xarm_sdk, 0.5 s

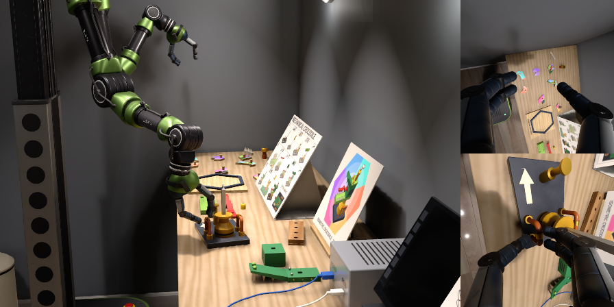R 442 -575 83, 47 11 -88, 87 14 48, 19, tips 0 -19 146, 12 17 146, -12 17 146. L 422 457 445, 33 23 -91, 93 -26 27, 63, tips 0 41 145, 12 -40 146, -12 -40 146. Base. Camera 382 -2247 650, 8 97 -23, 100 -9 -1
right.set_servo_cartesian([441.9, -575.1, 83.3, 151.2, -1.6, 99.9])
right.set_gripper_position(126)
right.move_thumb(0.0, -18.7, 145.5)
right.move_index(11.5, 17.2, 146.3)
right.move_middle(-11.5, 17.1, 146.3)
left.set_servo_cartesian([422.2, 457.0, 445.5, 163.5, -17.6, 79.4])
left.set_gripper_position(427)
left.move_thumb(0.0, 40.6, 145.0)
left.move_index(11.5, -39.7, 146.4)
left.move_middle(-11.5, -39.8, 146.4)
base.move(0.0, 0.0, 0.0)

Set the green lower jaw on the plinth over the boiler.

right.set_servo_cartesian([411.8, -581.7, 138.1, 151.2, -1.6, 99.9])
right.set_gripper_position(127)
right.move_thumb(0.0, -18.8, 145.5)
right.move_index(11.5, 17.3, 146.2)
right.move_middle(-11.5, 16.9, 146.3)
left.set_servo_cartesian([421.9, 457.4, 445.5, 163.5, -17.6, 79.4])
left.set_gripper_position(432)
left.move_thumb(0.0, 40.8, 145.0)
left.move_index(11.5, -40.0, 146.4)
left.move_middle(-11.5, -40.8, 146.4)
